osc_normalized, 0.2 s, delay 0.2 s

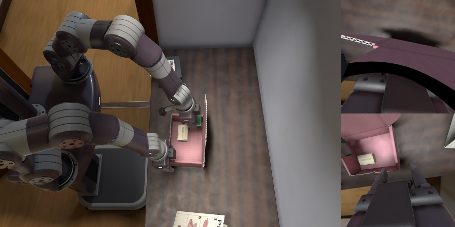R 403 -111 116, 23 6 -97, -5 -100 -8, 65. L 494 55 99, 23 -1 -97, -5 -100 -1, 48. Base. Camera 468 -394 1119, -6 43 -90, 100 1 -6

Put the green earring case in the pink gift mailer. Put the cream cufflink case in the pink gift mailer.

[-0.083, -0.279, 0.016, -0.039, -0.011, -0.020, -0.31, 0.000, -0.009, -0.002, 0.000, 0.000, 0.000, 0.19, 0.000, 0.000, 0.000]
